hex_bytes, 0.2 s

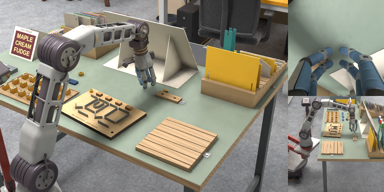R -9 871 1518, 15 99 7, -37 -1 93, 15, tips 19 -15 147, 18 15 147, -18 16 146, -18 -15 146. Base. Camera 1758, -1 53 85, 100 3 0

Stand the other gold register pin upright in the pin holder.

56270887781C769829E1E800800800800800800800800800800800800800800800
